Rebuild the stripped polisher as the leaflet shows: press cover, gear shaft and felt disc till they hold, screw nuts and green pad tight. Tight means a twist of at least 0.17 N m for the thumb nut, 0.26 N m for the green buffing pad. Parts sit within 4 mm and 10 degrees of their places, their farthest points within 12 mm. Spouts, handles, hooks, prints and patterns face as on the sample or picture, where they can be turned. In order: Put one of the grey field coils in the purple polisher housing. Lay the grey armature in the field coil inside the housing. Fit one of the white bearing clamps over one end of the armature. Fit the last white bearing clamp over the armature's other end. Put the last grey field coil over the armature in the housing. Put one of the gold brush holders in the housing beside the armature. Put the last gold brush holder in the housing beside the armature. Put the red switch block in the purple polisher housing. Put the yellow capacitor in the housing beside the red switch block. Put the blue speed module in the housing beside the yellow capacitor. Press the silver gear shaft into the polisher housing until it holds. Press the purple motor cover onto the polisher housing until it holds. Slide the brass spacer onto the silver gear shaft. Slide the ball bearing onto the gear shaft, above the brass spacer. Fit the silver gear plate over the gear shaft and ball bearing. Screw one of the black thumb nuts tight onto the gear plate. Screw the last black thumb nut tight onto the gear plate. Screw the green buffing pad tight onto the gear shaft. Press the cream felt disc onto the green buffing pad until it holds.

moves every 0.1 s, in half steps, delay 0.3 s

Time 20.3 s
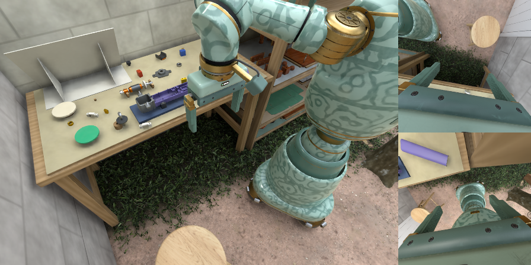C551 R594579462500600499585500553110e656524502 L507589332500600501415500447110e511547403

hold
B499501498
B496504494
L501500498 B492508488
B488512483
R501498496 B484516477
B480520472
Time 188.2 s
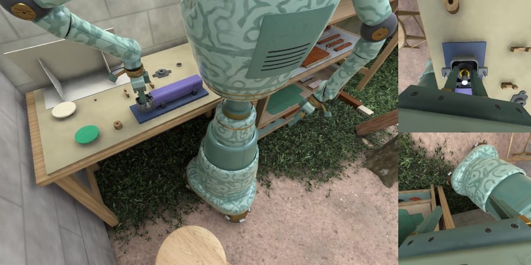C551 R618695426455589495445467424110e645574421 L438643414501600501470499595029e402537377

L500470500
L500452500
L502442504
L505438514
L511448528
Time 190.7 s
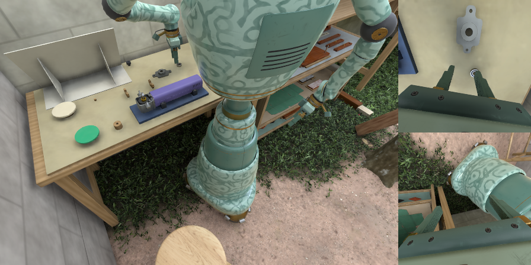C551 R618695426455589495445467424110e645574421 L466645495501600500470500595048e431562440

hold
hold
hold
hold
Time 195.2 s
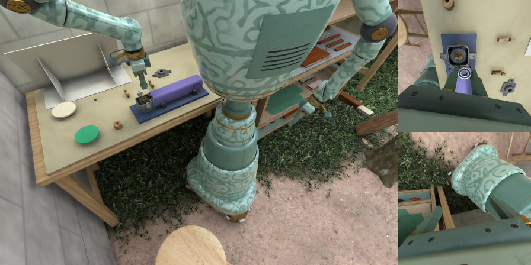C551 R618695426455589495445467424110e645574421 L440630421501600501470499595028e401531374

L501504498
hold
hold
hold
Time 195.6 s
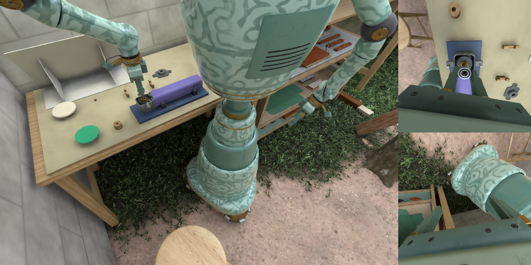C551 R618695426455589495445467424110e645574421 L438632414501600501470499595028e402530372

L499500502
L499504502
L500508500
L501510498
L500510500
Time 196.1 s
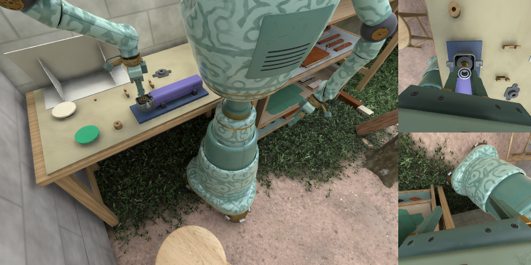C551 R618695426455589495445467424110e645574421 L438632414501600501470499595028e402530372

L500506500
L500502500
hold
hold
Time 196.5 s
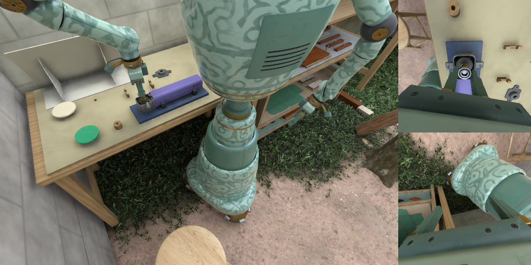C551 R618695426455589495445467424110e645574421 L438634414501600501470499595028e401531373

L500508500
L500516500
L500522500
L498528499
L500532500
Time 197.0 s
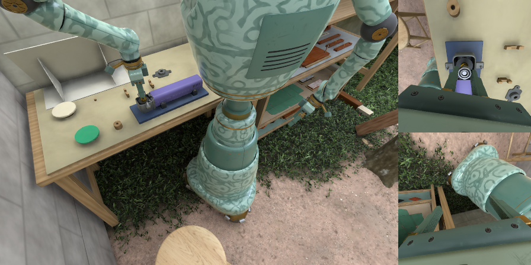C551 R618695426455589495445467424110e645574421 L438636414501600501470499595028e401532373

L498542499
L498546499
L498540499
L498532499
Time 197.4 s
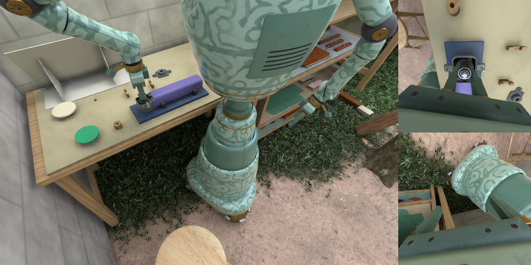C551 R618695425454589495445467423110e645574421 L438639414500600501470499595028e402534375

hold
hold
L498516499
L498502499
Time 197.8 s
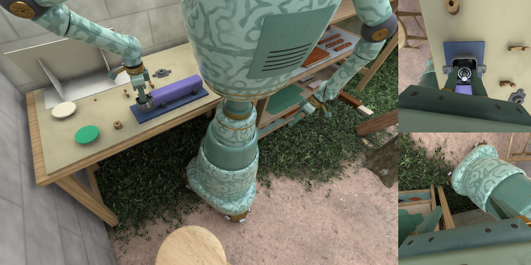C551 R618695426454589495445467423110e645574421 L438641414500600501470499595028e402536376

L498500499
L500498500500500500510
L500498500500500500508
hold
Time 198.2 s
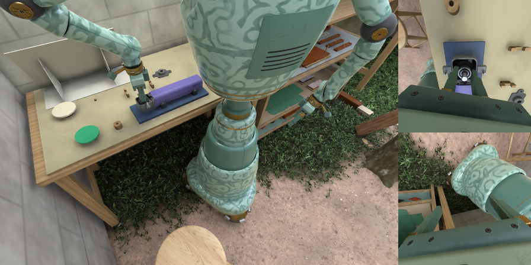C551 R618695426455589495445467424110e645574421 L438641414501600501470499595028e402536375

hold
hold
L500490500
L500478500
L500458500
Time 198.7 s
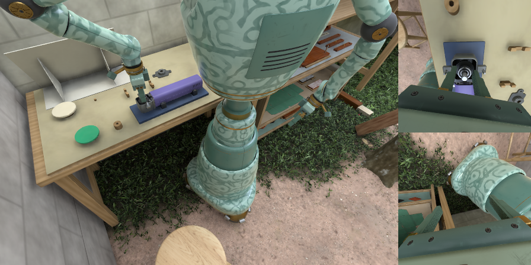C551 R618695426455589495445467424110e645574421 L438640414501600501470499595036e402535375

L501444506
L503446522
L505458539500502500521
L507482563
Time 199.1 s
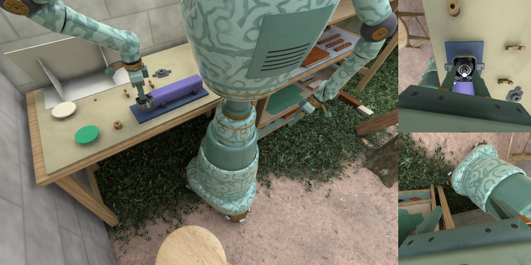C551 R618695426455589495445467424110e645574421 L438635414501600501470499595036e402532373

L510506583500504500500e494542561
L512522597500504500500e497552580
L512532603500504500500
L512536603500504500500
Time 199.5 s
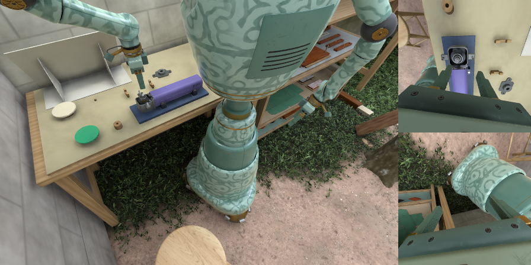C551 R618695426455589495445467424110e645574421 L439626423501600501471499596057e401531375

L512534603500504500500
L514534604502504501500
L514536604502504501500
L511534604503506500500
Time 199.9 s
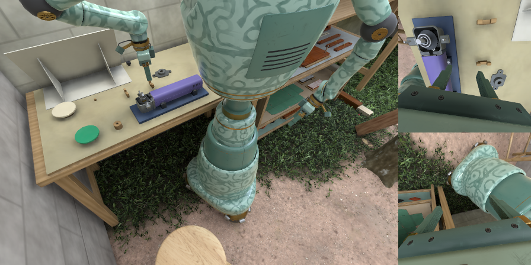C551 R618695426455589495445467424110e645574421 L442633445501600501474500596057e402543394

L511534601
L511530591502504501500
L509524577
L504516554502502501500
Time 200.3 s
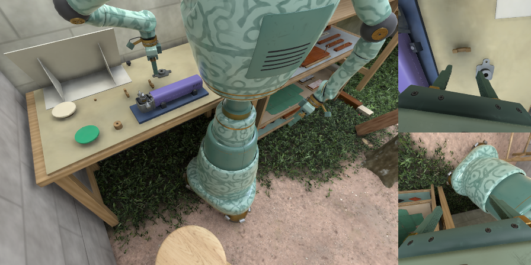C551 R618695426455589495445467424110e645574421 L445641468501600501477500597057e409553413

L503510530
L500506513
L499502502
hold
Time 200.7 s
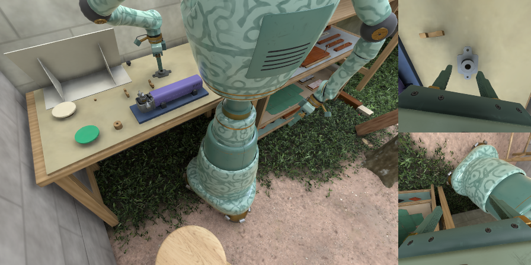C551 R618695426455589495445467424110e645574421 L447646485501600501479500598057e418558426

hold
hold
hold
L500508500
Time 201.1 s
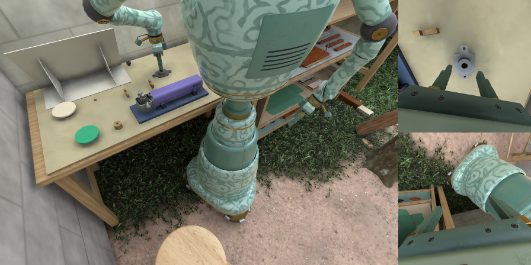C551 R618695426455589495445467424110e645574421 L447647486501600501479499598057e419559427

L500518500
L500530500
L500540500500502500500
L500538500
L500530500
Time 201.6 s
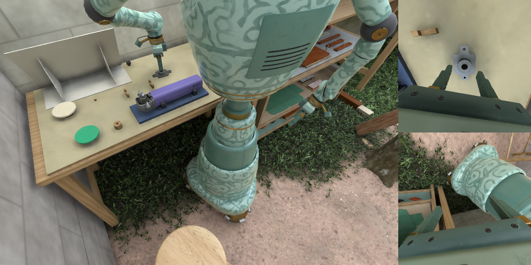C551 R618695426455589495445467424110e645574421 L447649486501600501479499598057e420560428

L500520500
L501510498
L498504499
L498500499500500500471
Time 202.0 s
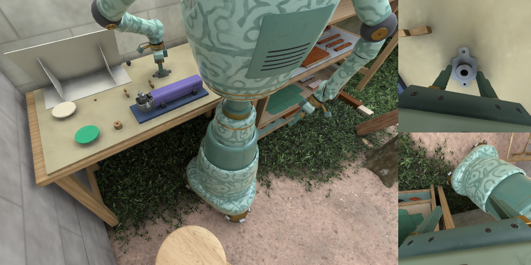C551 R618695426455589495445467424110e645574421 L447657486501600501480499598057e423564429

hold
hold
hold
hold
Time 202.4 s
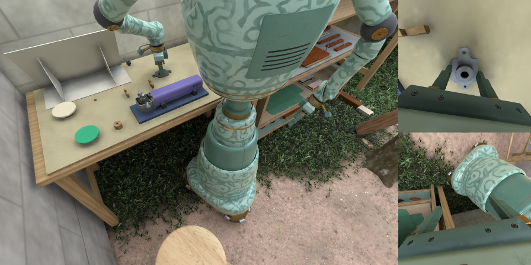C551 R618695426455589495445467424110e645574421 L447659486501600501480499598051e424565429

L500490500e495490504
L500478500
L500462497500496500500
L500448490500492500500
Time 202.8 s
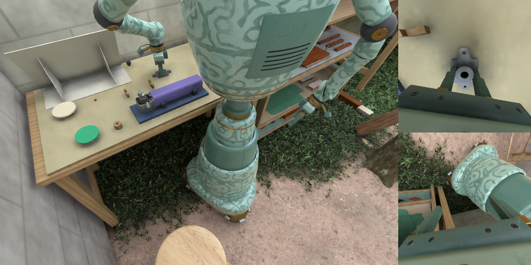C551 R618695426455589495445467424110e645574421 L447658486501600501480499598038e424565429

L497444475500482500500
L494450455498472499500
L492458438498460499500
L491466423498450499500
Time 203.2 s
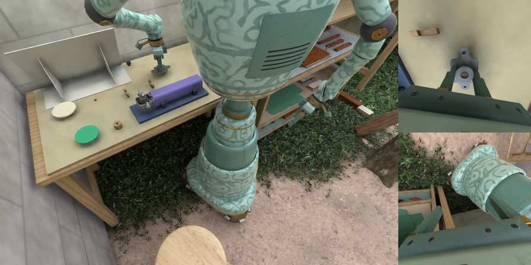C551 R618695426455589495445467424110e645574421 L447649484501600501475499597038e420560427

L490470414498444499500
L490472414500442500500
L490472414500442500500
L491472413498442499500
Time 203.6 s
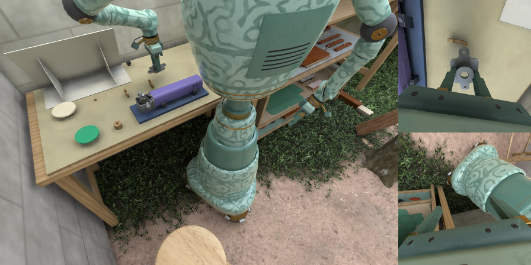C551 R618695426455589495445467424110e645574421 L445641472501600501450499587038e411554416

L491472413498442499500
L490474414498444499500
L490476414498444499500
L490476414497444500500
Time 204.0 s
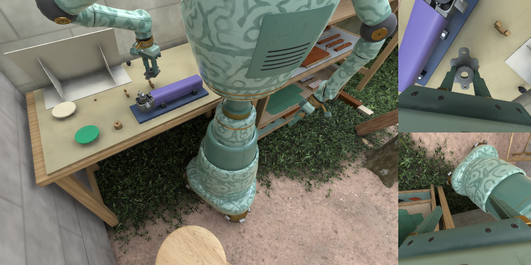C551 R618695426455589495445467424110e645574421 L442634451501600502415500552038e404548400

L489482416499444502500
L489488416500444500500
L490496424500448500500
L493504437500458500500
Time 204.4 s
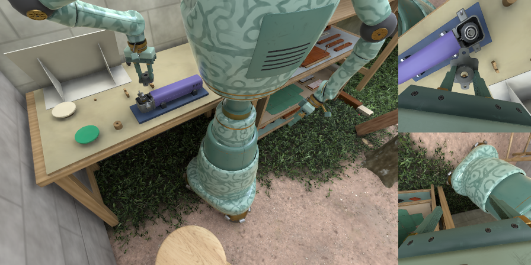C551 R618695426455589495445467424110e645574421 L440629432500600501401500511038e401539384

L494512455498470499500
L496514472498482499500
L500510487500492500500
L500506497
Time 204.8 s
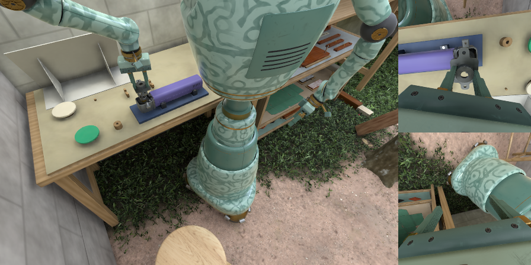C551 R618695426455589495445467424110e645574421 L438629417500600501403500476038e401530373

L500504500
hold
hold
hold
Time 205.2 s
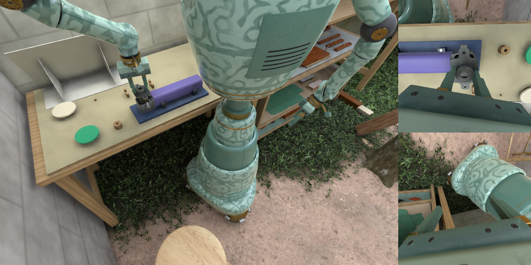C551 R618695426455589495445467424110e645574421 L438631414500600501405500470038e402530372

L503500500
L503502500
L503504500
L500508500
L500516500
L500524500
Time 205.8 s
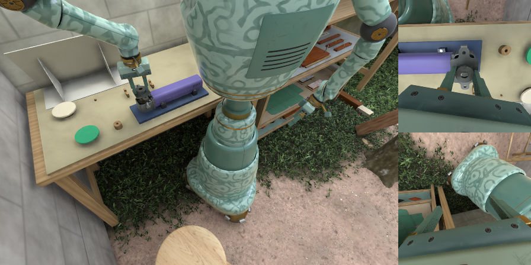C551 R618695426455589495445467424110e645574421 L438632414500600501405500470038e402530372

L500524500500502500500
L498522499
L500516500
L500508500
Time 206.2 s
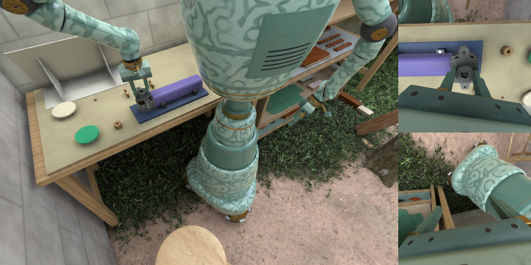C551 R618695426455589495445467424110e645574421 L438636414500600501405501470038e402533373

L500504500
hold
hold
hold
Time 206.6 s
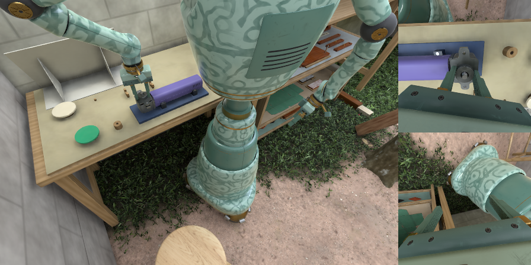C551 R618695426455589495445467424110e645574421 L438639414500600501404501471038e402535374

L500504500
L500510500
L500518500
L500522500
L500524500
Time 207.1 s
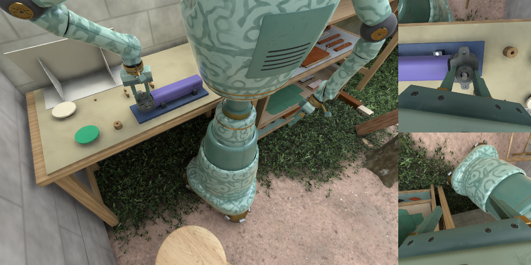C551 R618695426455589495445467424110e645574421 L438640414500600501404501471038e402536375

L500528500
hold
hold
L500514500
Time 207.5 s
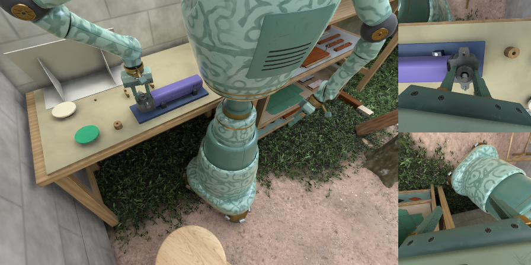C551 R618695426454589495445467423110e644574421 L438641414500600501404501471038e402536375

L500502500
L500498500
L500498500500500500510
L500498500500500500508
hold
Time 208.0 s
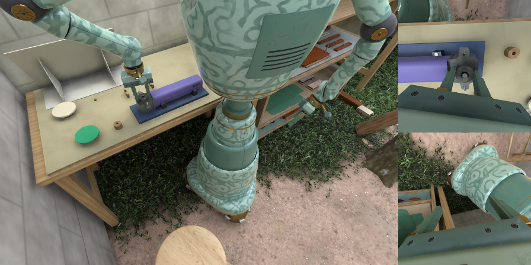C551 R618695426455589495445467424110e645574421 L438641414500600501404501471038e402537375

L500500500
L500498500
L500490500
L500480500
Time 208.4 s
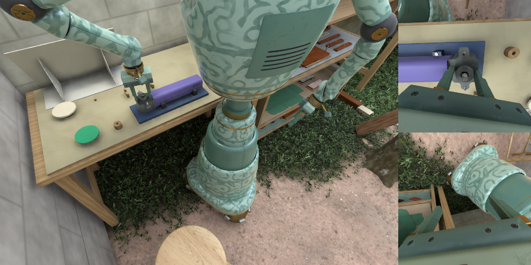C551 R618695426455589495445467424110e645574421 L438641414500600501404501471046e402536375

L500466500
L500452503
L502446511
L499448524500498500496
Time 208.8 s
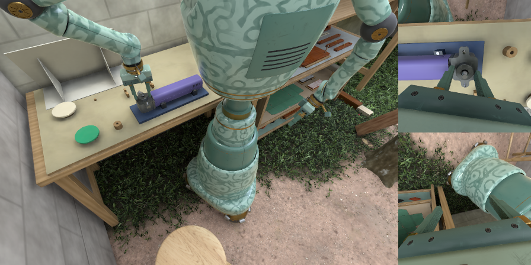C551 R618695426455589495445467424110e645574421 L438639414500600501404501471046e402535374

L497466543
L498486562500498500500
L498506579500496500500
L498522592500496500500e497548570
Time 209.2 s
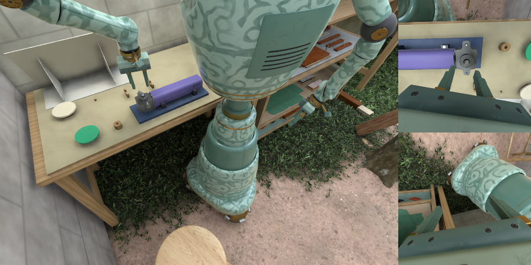C551 R618695426455589495445467423110e645574421 L438627418500600501405500470042e402529371

L497528596500496500500e502550580
L496526598500496500500
L497528596500496500500
L497528596502496501500
